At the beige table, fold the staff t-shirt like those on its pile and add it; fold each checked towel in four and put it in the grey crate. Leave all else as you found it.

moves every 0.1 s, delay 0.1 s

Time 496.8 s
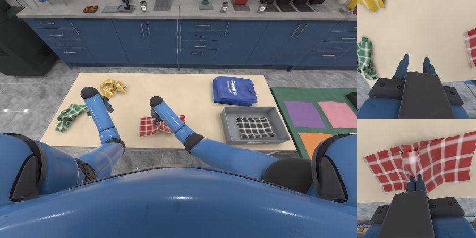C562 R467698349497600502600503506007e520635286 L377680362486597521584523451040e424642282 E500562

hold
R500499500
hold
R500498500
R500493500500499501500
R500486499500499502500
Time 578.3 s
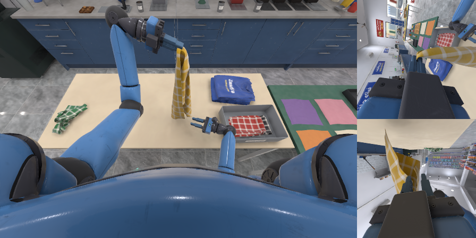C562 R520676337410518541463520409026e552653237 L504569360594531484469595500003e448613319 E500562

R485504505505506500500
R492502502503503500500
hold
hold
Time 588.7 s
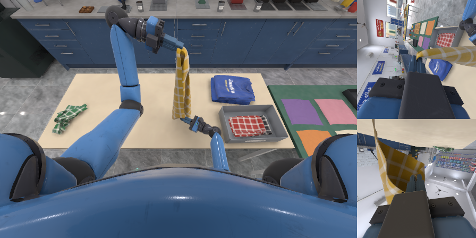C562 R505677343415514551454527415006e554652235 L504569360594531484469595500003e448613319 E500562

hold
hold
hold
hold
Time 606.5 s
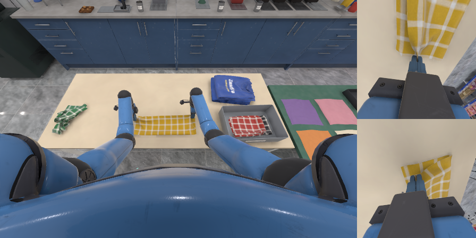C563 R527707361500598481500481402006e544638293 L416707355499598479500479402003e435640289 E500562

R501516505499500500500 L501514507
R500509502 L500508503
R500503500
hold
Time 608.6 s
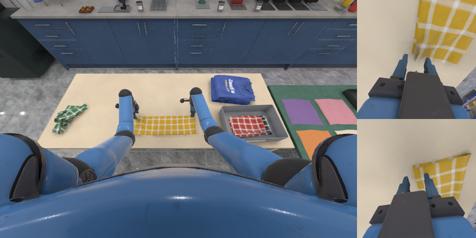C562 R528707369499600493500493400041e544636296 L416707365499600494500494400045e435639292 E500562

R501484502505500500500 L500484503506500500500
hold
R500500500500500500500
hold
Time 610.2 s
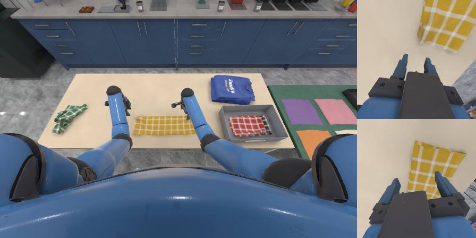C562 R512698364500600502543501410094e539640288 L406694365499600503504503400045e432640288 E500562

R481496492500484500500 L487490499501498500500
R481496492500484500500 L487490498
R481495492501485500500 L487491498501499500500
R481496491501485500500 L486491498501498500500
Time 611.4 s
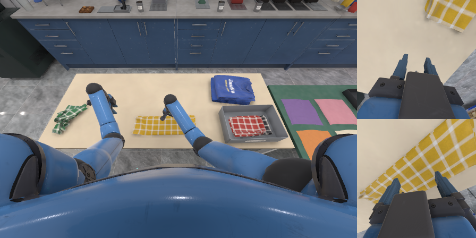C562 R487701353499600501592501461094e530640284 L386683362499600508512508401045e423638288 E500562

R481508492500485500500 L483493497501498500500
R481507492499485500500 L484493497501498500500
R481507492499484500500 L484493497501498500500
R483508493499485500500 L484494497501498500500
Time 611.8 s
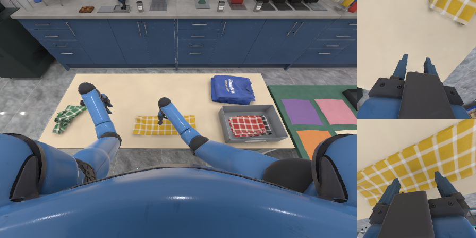C562 R478704350499600500599501485094e526638285 L378681361499600509515509402045e420637289 E500562

R485506494500488500500 L487495498
R490504496500492500500 L491496499501499500500
R495502498500496500500 L496497499
hold
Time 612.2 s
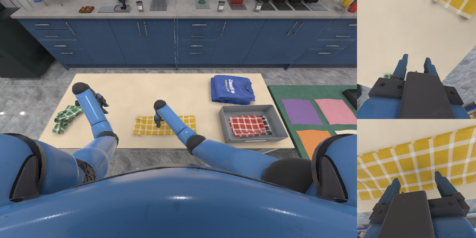C562 R473707348500600500600500501094e522636286 L373679360500599511517511402045e417636289 E500562

hold
hold
hold
R500500499
R500505499
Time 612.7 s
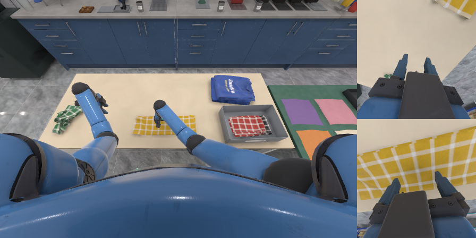C562 R472707348500600500600500501094e522636286 L373679360499599511517511402045e417636289 E500562

R500514500
R500520500
R499522500500499500500
R499517499
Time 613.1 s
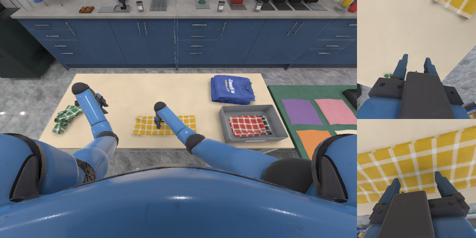C562 R472712348500600500600500501094e521635287 L373679360499599511517511402045e417636289 E500562

hold
R501502499
hold
hold
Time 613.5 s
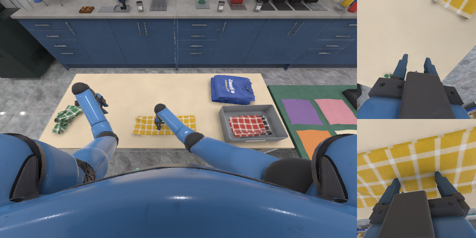C562 R472716348500600500600500502094e520634288 L373679360499599511517511402045e417636289 E500562

R501502499500500500497
hold
hold
hold
R501502499500500500497
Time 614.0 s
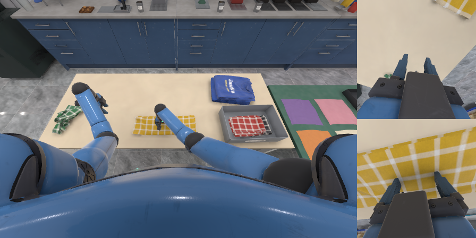C562 R472716348500600500600500502091e520634288 L373679360499599511517511402045e417636289 E500562

hold
R500502499500501500497
hold
R501502499499500500497
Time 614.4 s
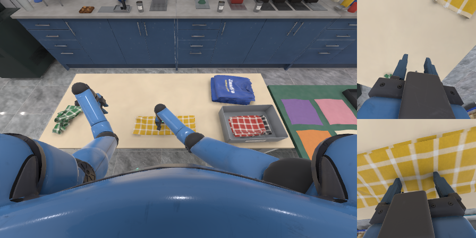C562 R472716348500600500600500501086e520634288 L373679360499599511517511402045e417636289 E500562

hold
R501502500500500500497
hold
R501502499500500500497
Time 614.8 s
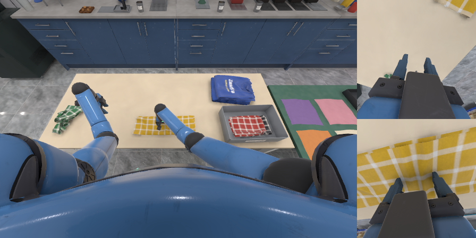C562 R472716348500600500600500502081e520634288 L373679360499599511517511402045e417636289 E500562

hold
R500502499500500500497
hold
R501502499500500500497
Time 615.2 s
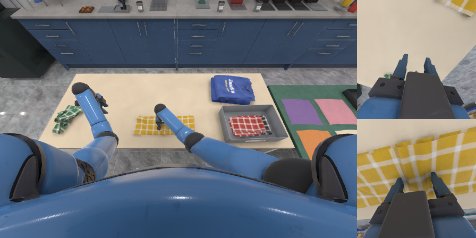C562 R472716348500600500600500502075e520634288 L373679360499599511517511402045e417636289 E500562

hold
R501502499500500500497
hold
R501502500499500500497
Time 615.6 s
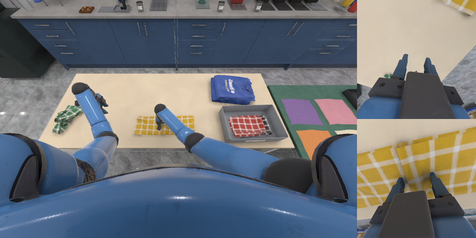C562 R472716348500600500600500502070e520634288 L373679360499599511517511402045e417636289 E500562

hold
R500502499500500500497
hold
R501502499500500500497
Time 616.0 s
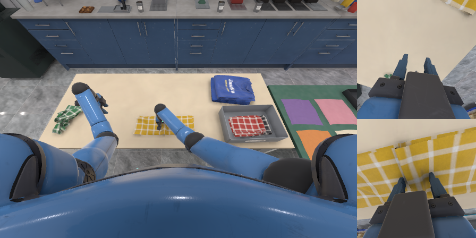C562 R472716348500600500600500502064e520634288 L373679360499599511517511402045e417636289 E500562

hold
R501502499500500500497
hold
R501502499500500500497
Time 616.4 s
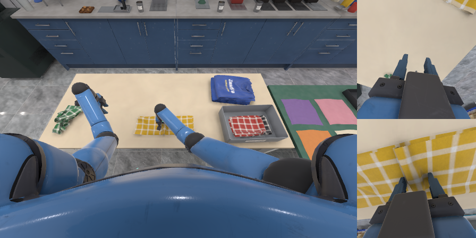C562 R472716348500600500600500502059e520634288 L373679360499599511517511402045e417636289 E500562

hold
R500502500499500500497
hold
R501502499500500500497
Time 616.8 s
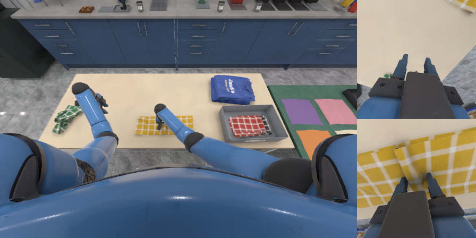C562 R472716348500600500600500502054e520634288 L373679360499599511517511402045e417636289 E500562

R501502499
R501502499500500500497
hold
R501502499500500500497
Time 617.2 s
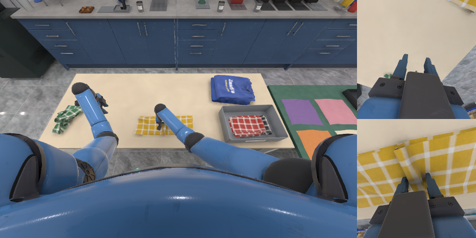C562 R472716348500600500600500502048e520634288 L373679360499599511517511402045e417636289 E500562

hold
R501502499500500500497
hold
R500502499500501500497
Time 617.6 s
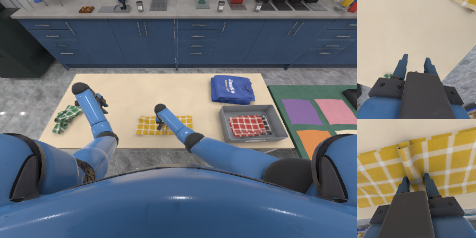C562 R472716348500600500600500502043e520634288 L373679360499599511517511402045e417636289 E500562

hold
R501502500499500500497
hold
R501502499500500500497
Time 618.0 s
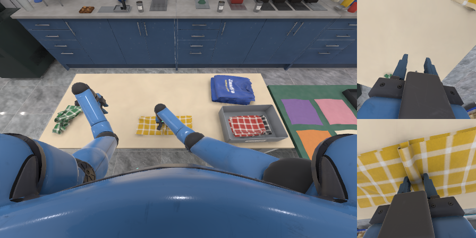C562 R472716348500600500600500502037e520634288 L373679360499599511517511402045e417636289 E500562

hold
R501502499500500500497
hold
R500502499500500500497
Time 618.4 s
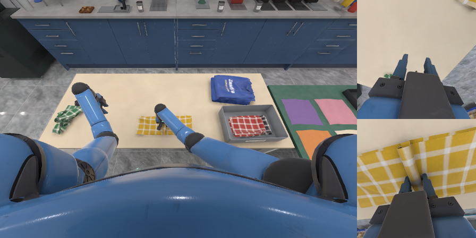C562 R472716348500600500600500502032e520634288 L373679360499599511517511402045e417636289 E500562

hold
R501502499500500500497
hold
R501502500499500500497
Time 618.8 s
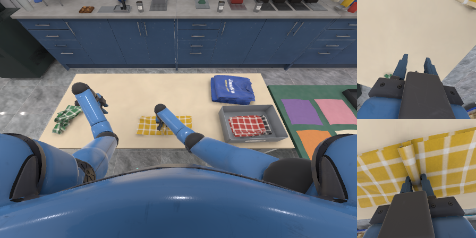C562 R472716348500600500600500502028e520634288 L373679360499599511517511402045e417636289 E500562

hold
R501502499500500500497
hold
R501502499500500500497
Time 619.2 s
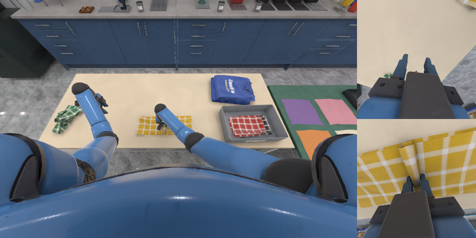C562 R472716348500600500600500502023e520634288 L373679360499599511517511402045e417636289 E500562

hold
R500502499500500500497
hold
R501502500500500500497
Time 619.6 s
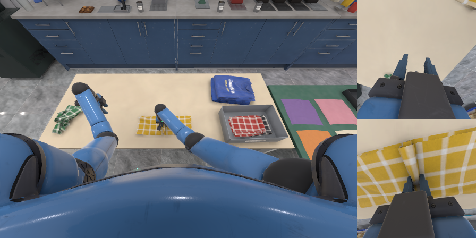C562 R472716348500600500600500502019e520634288 L373679360499599511517511402045e417636289 E500562

hold
hold
hold
R500502499500500500497
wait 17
R501502499500500500491
R501502499500500500491
R501502499499501500491
hold
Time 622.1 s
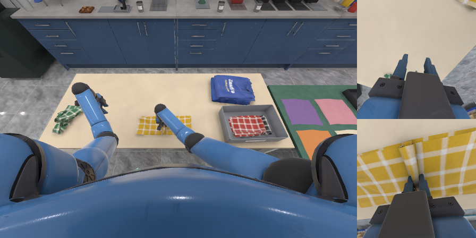C562 R472716348500600500600500502017e520634287 L373679360499599511517511402045e417636289 E500562

R501502500500500500494
R501503500500500500494
R501503499500500500494
hold
hold
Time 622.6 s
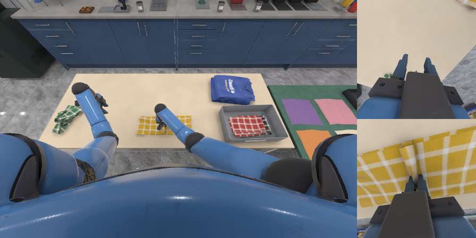C562 R472716348499600500600501501012e520634288 L373679360499599511517511402045e417636289 E500562

R501496499
R501488499
R501480499
R501472500
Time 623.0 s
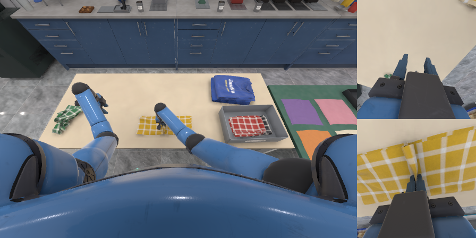C562 R472712347499600500600501502007e521635286 L373679360499599511517511402045e417636289 E500562

R501469500
R500469500
R500469499500500501500
R500469499500500502500
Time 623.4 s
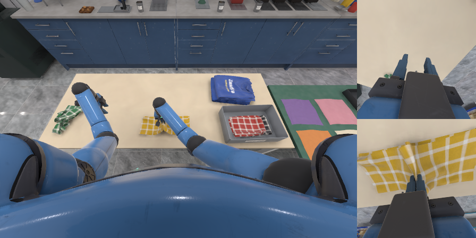C562 R472699347499600500600501502007e522637285 L373679360499599511517511402045e417636289 E500562

R501470500501500503500
R500470500502500504500
R500469499501500504500
R500469499501499505500
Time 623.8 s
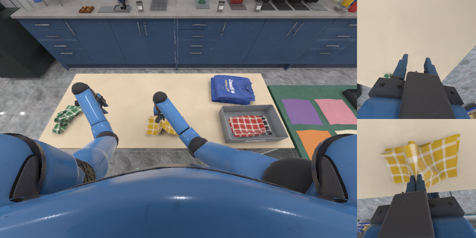C562 R472685347493600502600507502007e524638283 L373679360499599511517511402045e417636289 E500562

R501469500502499508500
R501470500501500510500
R502469500501500512500
R502470500502500513500
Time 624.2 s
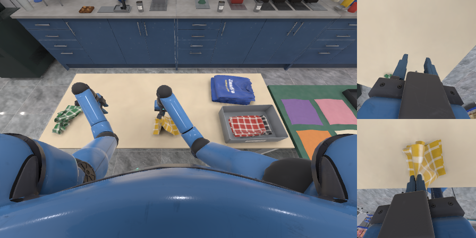C562 R473671347480598505598520503007e527640283 L373679360499599511517511402045e417636289 E500562

R502476500502500511500
R500483500501500508500
R500491500500500504500
hold
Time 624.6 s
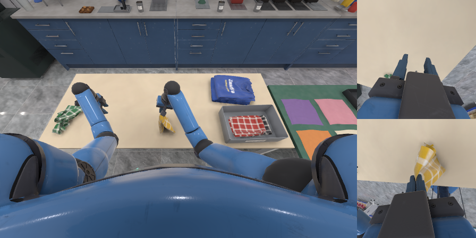C562 R473661347466594507594534503007e531641282 L373679360499599511517511402045e417636289 E500562

hold
hold
hold
hold
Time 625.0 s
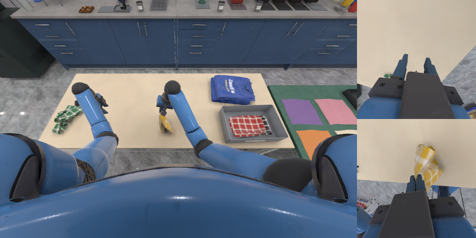C562 R473661347466594507594534503007e531641282 L373679360499599511517511402045e417636289 E500562

hold
hold
hold
hold
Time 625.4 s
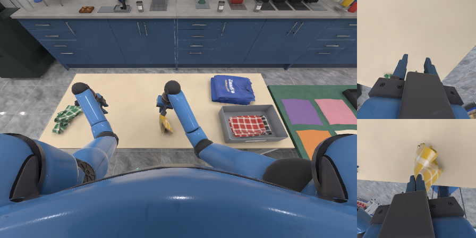C562 R473661347466594507594534503007e531641282 L373679360499599511517511402045e417636289 E500562

hold
hold
hold
hold
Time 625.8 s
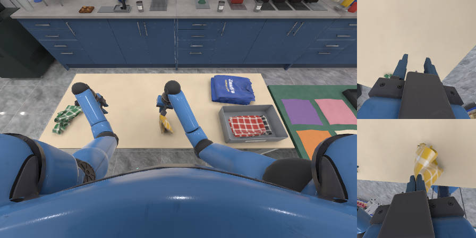C562 R473661347466594507594534503007e531641282 L373679360499599511517511402045e417636289 E500562

hold
R502494499501500504500
R505489499502499507500
R514489499503499508500
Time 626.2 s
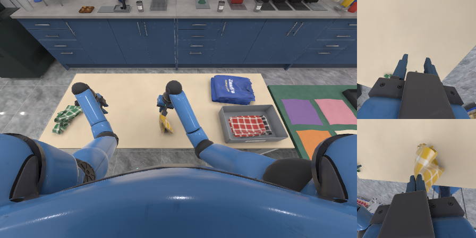C562 R474660347462592508593538504007e532642282 L373679360499599511517511402045e417636289 E500562

R524491499504499507500
R534498498503500505500
R540506498502500502500
R542511498502500499500
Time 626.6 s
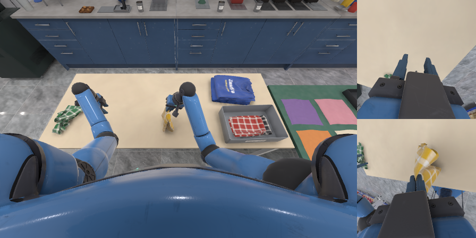C562 R486658347454588512589546506007e539645277 L373679360499599511517511402045e417636289 E500562

R541512498502501497500
R541514498501501496500
R542516498501500495500
R542516498501501493500
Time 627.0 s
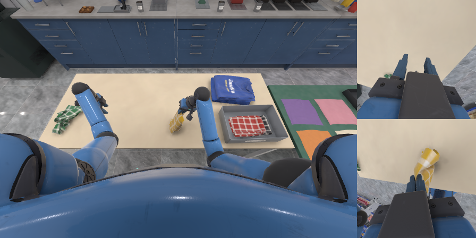C562 R505664346458590514591542507007e547649270 L373679360499599511517511402045e417636289 E500562

R543515498501501492500
R543513499501501491500
R544512498501501490500
R545511498501501490500
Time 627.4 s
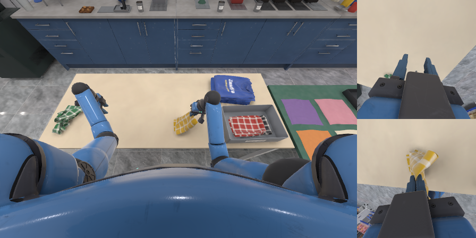C562 R524670345469594516595530506007e551650265 L373679360499599511517511402045e417636289 E500562

R545510499501501490500
R545507500501501489500
R546504499500501489500
R546503499500501489500
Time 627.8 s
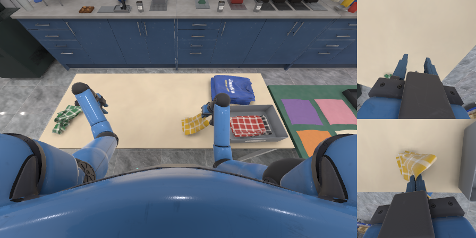C562 R544674345484597518599515506007e554651262 L373679360499599511517511402045e417636289 E500562

R546502500501501489500
R546502500500501490500
R545501500499501491500
R545500500499501491500
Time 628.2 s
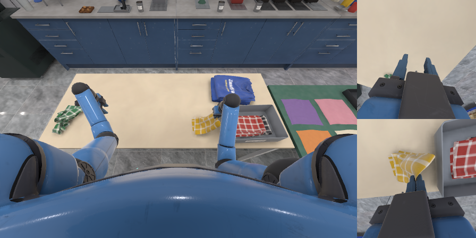C562 R565675345499598518600501504007e556651262 L373679360499599511517511402045e417636289 E500562

R545499501498501492500
R545498501497501492500
R546498501497501492500
R545499501497501494500
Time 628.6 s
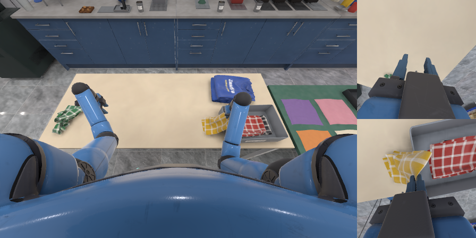C562 R585675345511598514599489503007e560650266 L373679360499599511517511402045e417636289 E500562

R544499501496501497500
R544498501496500498500
R543499501496500498500
R534499500497501498500
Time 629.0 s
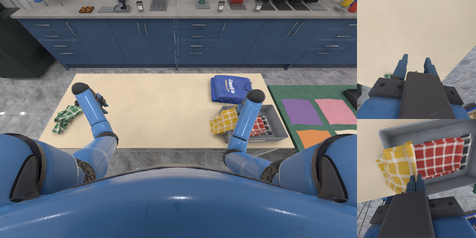C562 R605674345515599508599485504007e566648272 L373679360499599511517511402045e417636289 E500562

R524499500498501498500
R512499500
R503499500499500499500
hold
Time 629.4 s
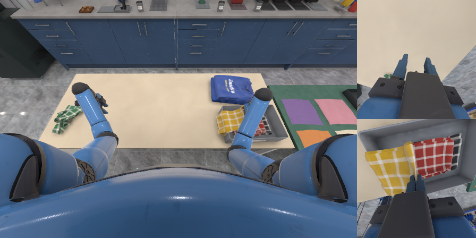C562 R614675345517598505599483503007e570646276 L373679360499599511517511402045e417636289 E500562

R500499500
hold
hold
hold
R500500499
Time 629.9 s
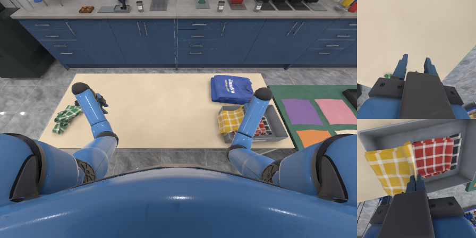C562 R614674346517598505598483503007e570646276 L373679360499599511517511402045e417636289 E500562

hold
hold
hold
hold
R507500500500500501500
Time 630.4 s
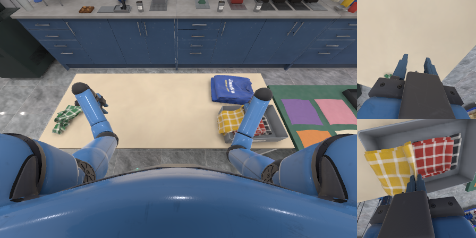C562 R614674345517598505598483503007e570646276 L373679360499599511517511402045e417636289 E500562

R514502500
R521503500499500502500
R527504500498500503500
R529504501499500503500
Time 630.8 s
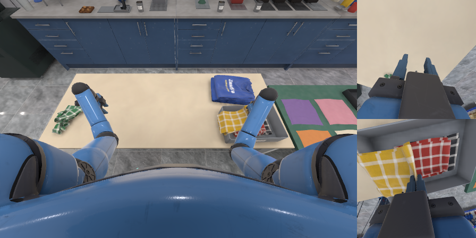C562 R621675346514599504599486504007e574644278 L373679360499599511517511402045e417636289 E500562

R529504500499500503500
R527507500499500503500
R526511500499500503500
R524514499499500503500
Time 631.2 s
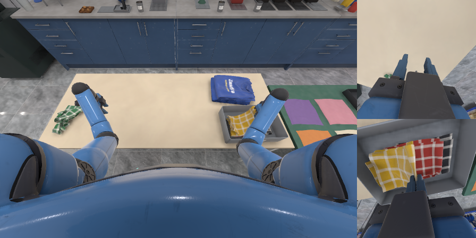C562 R634679346509600502600491504007e581640282 L373679360499599511517511402045e417636289 E500562

R523516500499500503500
R521519500499500503500
R519521500500500503500
R517523501500500503500
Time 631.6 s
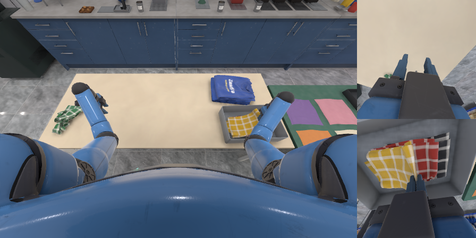C562 R644687346504600500600496504007e589636285 L373679360499599511517511402045e417636289 E500562

R517523500500500503500
R514524500500500503500
R510525500501500503500
R507521500501500502500
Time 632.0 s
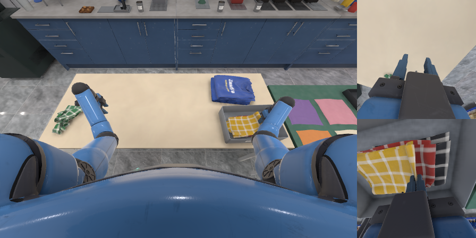C562 R650698346498600499600502504007e596630288 L373679360499599511517511402045e417636289 E500562

R505515499500500501500
R503507500
R501501500
hold
